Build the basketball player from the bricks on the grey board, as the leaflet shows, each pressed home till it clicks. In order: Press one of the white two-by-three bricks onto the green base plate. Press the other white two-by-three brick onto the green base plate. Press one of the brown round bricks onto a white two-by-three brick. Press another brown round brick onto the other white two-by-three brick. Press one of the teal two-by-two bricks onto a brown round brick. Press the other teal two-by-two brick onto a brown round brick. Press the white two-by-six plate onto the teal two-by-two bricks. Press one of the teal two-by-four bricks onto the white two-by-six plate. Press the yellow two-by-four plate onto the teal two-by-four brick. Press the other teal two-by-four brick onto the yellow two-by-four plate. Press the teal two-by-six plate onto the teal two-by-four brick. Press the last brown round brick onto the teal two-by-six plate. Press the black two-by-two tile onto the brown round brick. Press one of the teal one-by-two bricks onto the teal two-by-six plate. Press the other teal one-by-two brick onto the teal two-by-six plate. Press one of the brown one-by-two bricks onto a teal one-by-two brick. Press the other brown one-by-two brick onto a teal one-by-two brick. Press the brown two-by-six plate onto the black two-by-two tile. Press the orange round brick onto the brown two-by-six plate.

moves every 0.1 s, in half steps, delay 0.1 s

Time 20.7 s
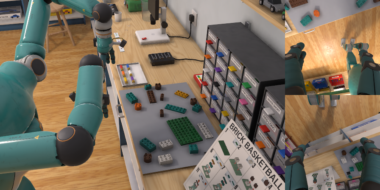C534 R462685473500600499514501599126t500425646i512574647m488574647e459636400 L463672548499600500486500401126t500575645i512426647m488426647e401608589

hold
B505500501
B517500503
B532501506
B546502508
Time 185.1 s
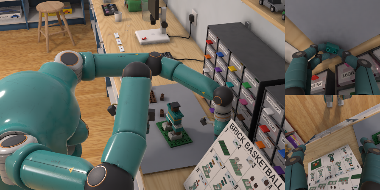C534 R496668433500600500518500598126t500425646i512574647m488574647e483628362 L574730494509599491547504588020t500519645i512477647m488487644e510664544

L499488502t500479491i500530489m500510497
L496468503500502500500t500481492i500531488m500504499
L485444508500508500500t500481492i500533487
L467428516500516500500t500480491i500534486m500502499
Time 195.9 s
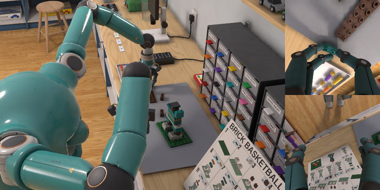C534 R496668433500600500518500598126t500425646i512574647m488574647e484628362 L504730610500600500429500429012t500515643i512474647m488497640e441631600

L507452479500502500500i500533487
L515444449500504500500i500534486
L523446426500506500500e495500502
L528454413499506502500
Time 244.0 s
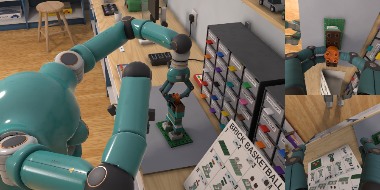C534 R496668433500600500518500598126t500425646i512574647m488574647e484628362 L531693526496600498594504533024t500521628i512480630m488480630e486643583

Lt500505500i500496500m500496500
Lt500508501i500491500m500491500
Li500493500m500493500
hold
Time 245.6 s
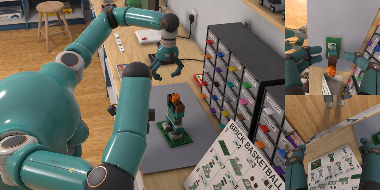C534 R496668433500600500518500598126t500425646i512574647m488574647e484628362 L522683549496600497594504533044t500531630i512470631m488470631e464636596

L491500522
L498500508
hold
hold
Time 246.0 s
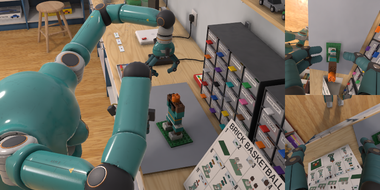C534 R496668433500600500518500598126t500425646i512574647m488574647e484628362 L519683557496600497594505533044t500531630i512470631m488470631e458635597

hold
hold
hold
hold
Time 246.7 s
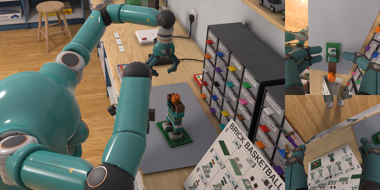C534 R496668433500600500518500598126t500425646i512574647m488574647e484628362 L519683557496600498594505533044t500531630i512470631m488470631e459635597

done
